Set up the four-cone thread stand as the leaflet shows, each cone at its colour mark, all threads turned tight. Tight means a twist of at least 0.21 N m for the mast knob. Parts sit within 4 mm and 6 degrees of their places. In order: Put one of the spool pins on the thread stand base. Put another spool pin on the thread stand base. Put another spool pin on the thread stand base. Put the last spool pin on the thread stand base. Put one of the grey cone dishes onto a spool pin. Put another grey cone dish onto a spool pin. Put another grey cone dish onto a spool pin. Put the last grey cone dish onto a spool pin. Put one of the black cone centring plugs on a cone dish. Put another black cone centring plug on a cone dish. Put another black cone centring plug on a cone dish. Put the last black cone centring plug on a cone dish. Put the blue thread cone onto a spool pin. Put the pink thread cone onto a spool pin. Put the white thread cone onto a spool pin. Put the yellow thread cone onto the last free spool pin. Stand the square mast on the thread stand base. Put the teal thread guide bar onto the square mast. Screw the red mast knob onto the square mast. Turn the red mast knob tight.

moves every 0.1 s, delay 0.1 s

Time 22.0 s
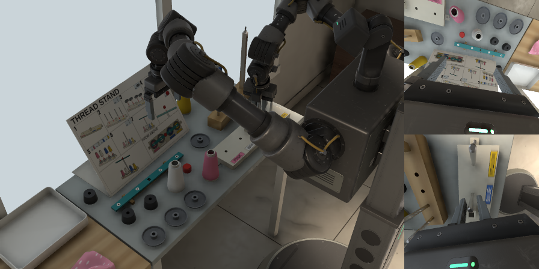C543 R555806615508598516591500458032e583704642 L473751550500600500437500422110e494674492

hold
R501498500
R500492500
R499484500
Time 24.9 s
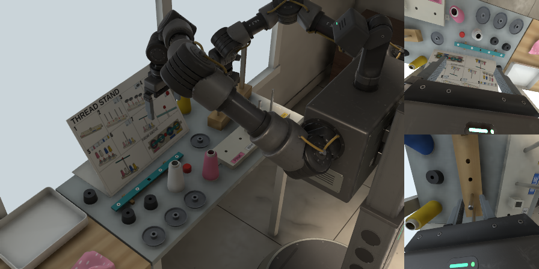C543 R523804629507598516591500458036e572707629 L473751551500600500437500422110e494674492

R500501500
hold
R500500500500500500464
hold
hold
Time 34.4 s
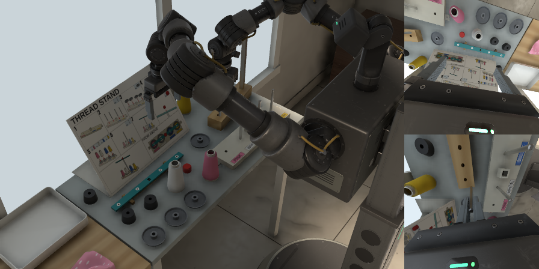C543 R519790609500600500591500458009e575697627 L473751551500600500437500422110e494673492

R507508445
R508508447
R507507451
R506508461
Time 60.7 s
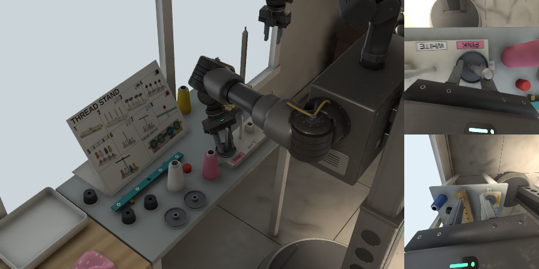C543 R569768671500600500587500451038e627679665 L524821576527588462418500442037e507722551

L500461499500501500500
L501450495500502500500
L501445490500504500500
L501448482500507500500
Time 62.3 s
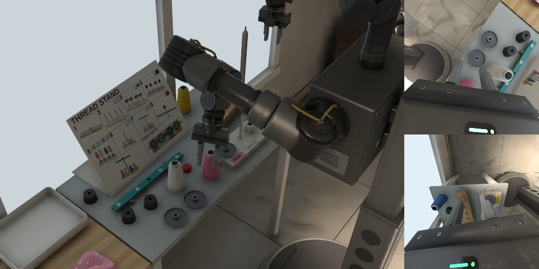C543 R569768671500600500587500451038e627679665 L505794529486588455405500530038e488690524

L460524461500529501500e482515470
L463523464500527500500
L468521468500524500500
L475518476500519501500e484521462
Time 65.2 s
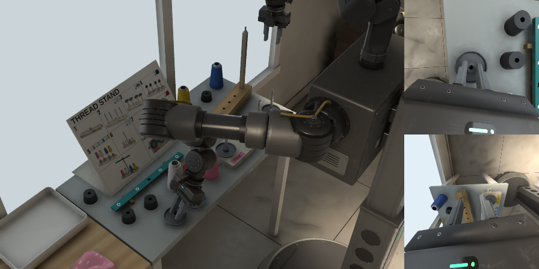C543 R569768670500600500587500451038e627679665 L480824505462588473442500582020e475717498

L505453507500504500500
L509455513499508500500e505461510
L513463522499513500500e510464525
L517471530499518500500e515466537
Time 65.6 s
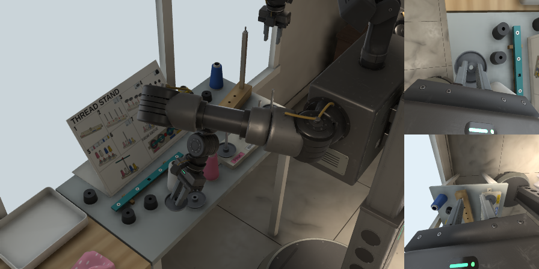C543 R569768670500600500587500451038e627679665 L481807507460588476447499585020e475703498

L523480539500523500500e520475547
L528485544500526500500e523483550
L530488547500528500500e529483553
L530489548500529500500e530483548
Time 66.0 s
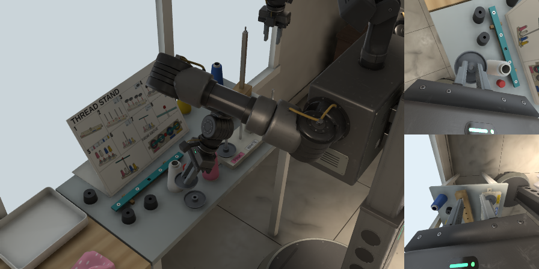C543 R569768671500600500587500451038e627679665 L490797521455588488474500597020e483693515

L531489549500530500500e529485541
L532489549500529500500
L531489548500529500500
L531489548500529499500
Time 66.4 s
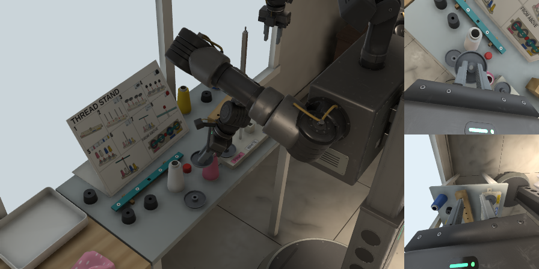C543 R569768671500600500587500451038e627679665 L502793541453588506514500599020e494687533

L532488548501529499500
L532488548501529500500
L532488547501529500500e510495508
L531489545500527500500e504495504
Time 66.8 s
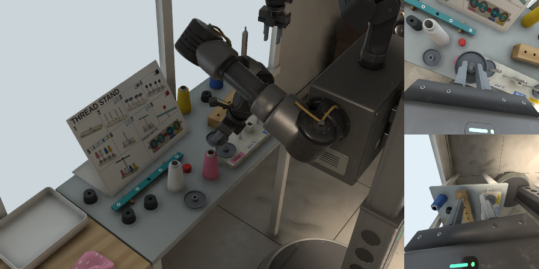C543 R569768670500600500587500451038e627679665 L515788560460588524552500586020e500684539

L527491538500524499500e502498501
L522494531501519499500
L514499521501513500500
L509505513501508500500
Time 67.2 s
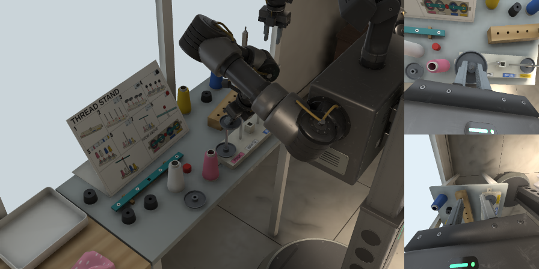C543 R569768671500600500587500451038e627679665 L526785576470589536577500564020e502683540

L505508506500505500500
L502507502
L500504500
hold
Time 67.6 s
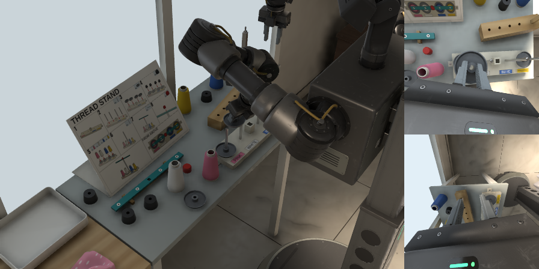C543 R569768671500600500587500451038e627679665 L529787579473588538582500557020e502687541

hold
hold
hold
L503500506
L508500514
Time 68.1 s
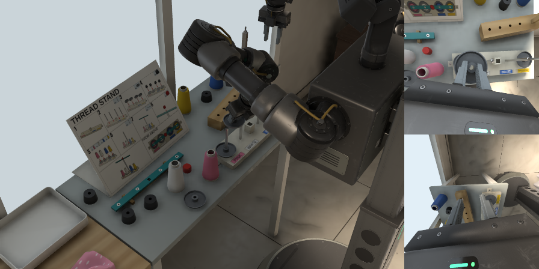C543 R569768671500600500587500451038e627679665 L528787579473588538582500557020e501687541

L514501524
L517501530
L516503529
L512506522
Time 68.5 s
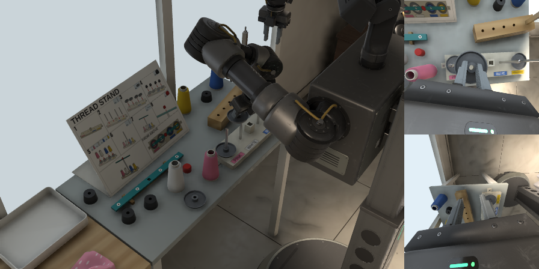C543 R569768670500600500587500451038e627679665 L533788587473589538582500557020e506688547

L507510512
L503512504
L500513500
L499513499
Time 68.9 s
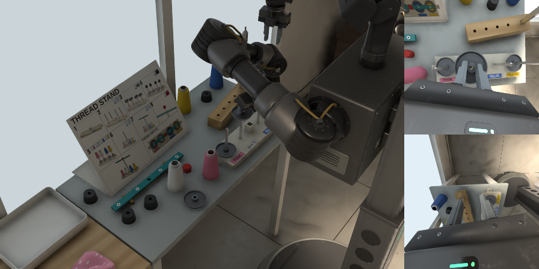C543 R569768671500600500587500451038e627679665 L536791593473589538582500557020e510692551

L500520499
L500526500e502521506
L500532500e502525506
L500535500e499530503
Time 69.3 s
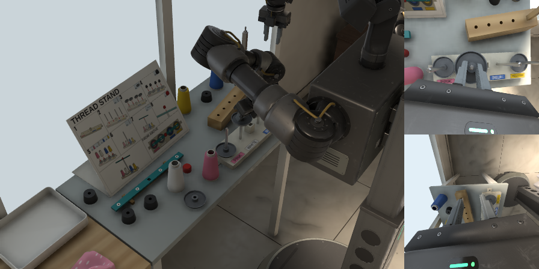C543 R569768670500600500587500451038e627679665 L536799593473589538582500558020e510699552

L500537499e493543499
L500536499e492545496
L500531499
L500523500
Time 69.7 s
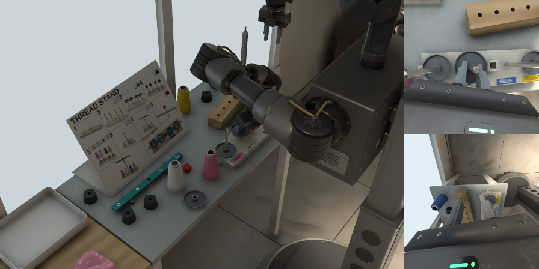C543 R569768671500600500587500451038e627679665 L536814593473589538582500557020e508714553

L500515500
L500509500
L500505499
hold
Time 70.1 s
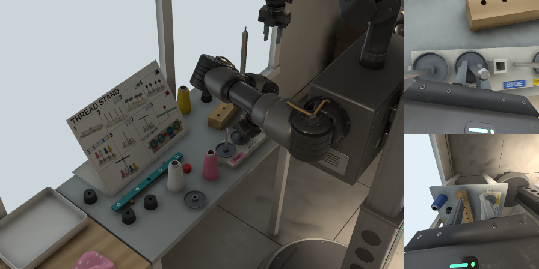C543 R569768671500600500587500451038e627679665 L536820593473588538582500557020e508721552

hold
L500503499500499499518
hold
L499503499
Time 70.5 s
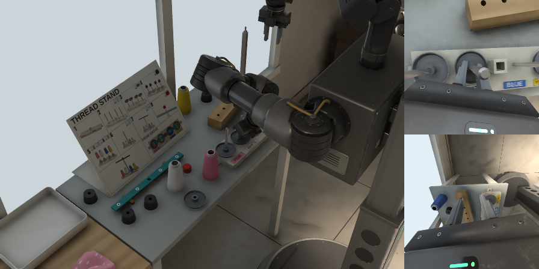C543 R569768670500600500587500451038e627679665 L537821593473588539582500557025e508721552

L497503499499500500500
L498502499
L498496499
L498488498
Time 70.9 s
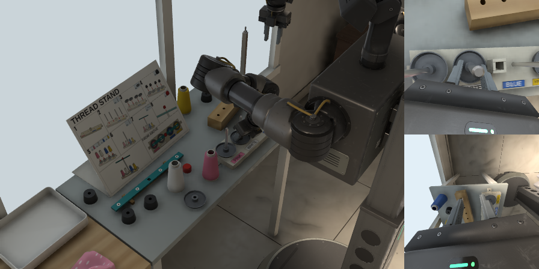C543 R569768670500600500587500451038e627679665 L537821594473588539582500558038e508721552

L499476497500502500500
L501469494500504500500
L502472487500508500500
L503480479500512500500
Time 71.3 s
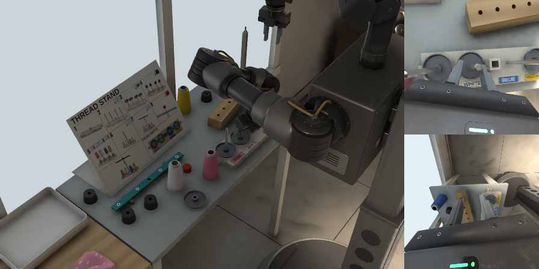C543 R569768671500600500587500451038e627679665 L536811592474588540584500555038e506715551

L504491469500518500500
L505498461500524500500
L506501454500527500500
L506501451500529500500e457517444
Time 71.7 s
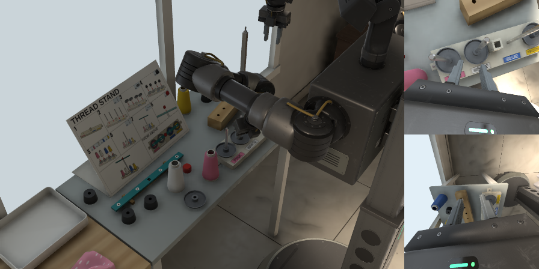C543 R569768671500600500587500451038e627679665 L538808579486588545595500531038e498711543

L505501450500530500500
L502501449500529500500
L494501448500528499500
L485502447500526499500
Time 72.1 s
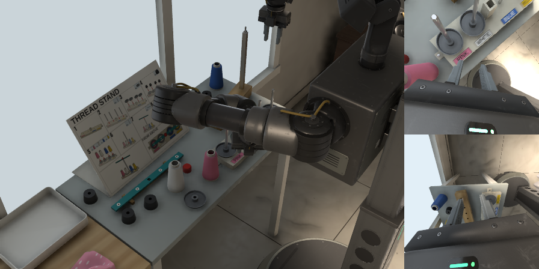C543 R569768671500600500587500451038e627679665 L540808559504588547600500491038e481720517

L473502450500522500500
L465502455500517500500e497499397
L458501462500512500500e505490411
L453501468500509500500e510487425
